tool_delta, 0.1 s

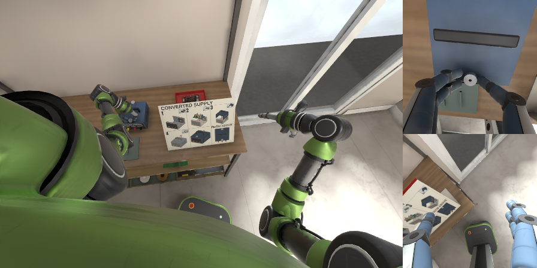R 315 585 344, 9 91 41, 86 14 -49, 126, tips 0 -75 146, 12 74 147, -12 74 147. L -439 852 536, -8 100 -1, 99 8 6, 27, tips 0 23 145, 12 -21 146, -12 -21 147. Base. Camera 1824, 0 89 46, 100 0 0

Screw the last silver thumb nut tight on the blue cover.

R500500500500500500500i500500500m500500500 L501501500498496425499t500499500i500501500m500500500 B500500500
